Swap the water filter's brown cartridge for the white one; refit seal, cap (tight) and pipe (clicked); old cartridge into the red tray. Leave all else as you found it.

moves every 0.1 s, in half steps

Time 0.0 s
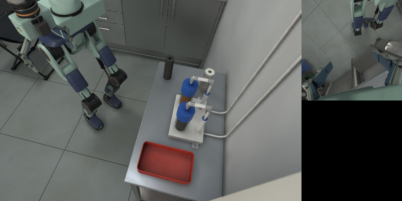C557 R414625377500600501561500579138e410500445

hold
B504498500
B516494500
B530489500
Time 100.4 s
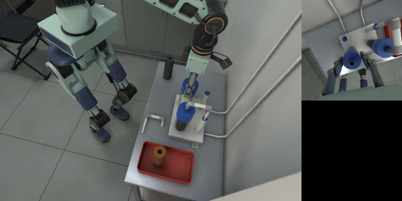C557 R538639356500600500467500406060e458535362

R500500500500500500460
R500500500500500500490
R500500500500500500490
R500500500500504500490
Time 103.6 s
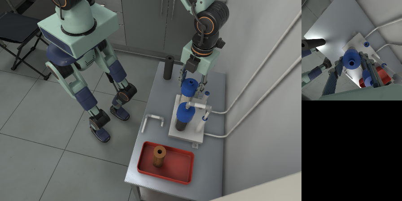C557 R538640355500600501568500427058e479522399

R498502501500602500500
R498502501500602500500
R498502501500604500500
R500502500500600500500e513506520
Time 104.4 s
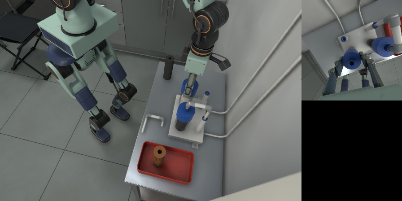C557 R538640356500600500462500407059e484523408

hold
R500500500500504500537
hold
hold
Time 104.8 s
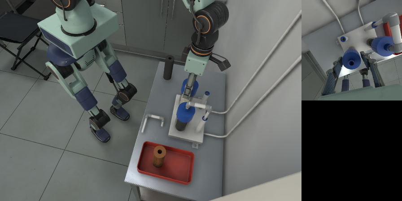C557 R538640355500600500461500408073e484523408

hold
hold
hold
R500498500
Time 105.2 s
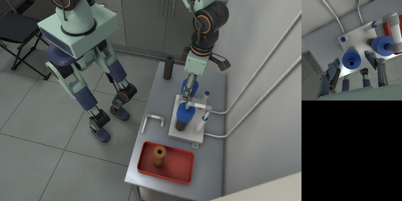C557 R538640356500600500461500408096e484523408

R500486500
R500470500
R500456500
R500450500500498500500
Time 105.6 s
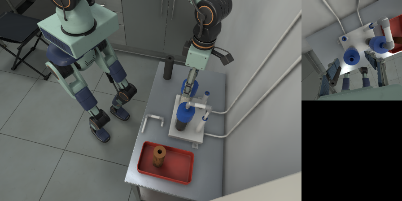C557 R538633356501600500461500408096e482521409

R499452498497486502500
R494458499492472506500
R479464497486454507500
R458466494481438511500
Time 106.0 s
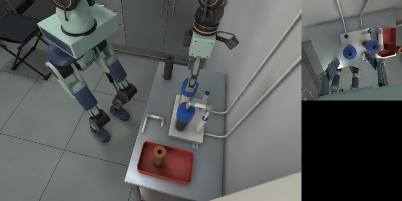C557 R535624355498600491487491401096e477517412

R433484489478430514500
R415504487479428519500
R406516486479428523500
R411522485481428525500
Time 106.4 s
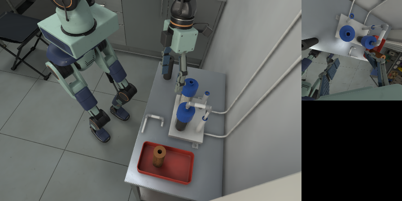C557 R516625352493596473543479412096e466509417

R421532483481430529500
R434544477482434534500
R452560472483436536500
R466576467481438537500
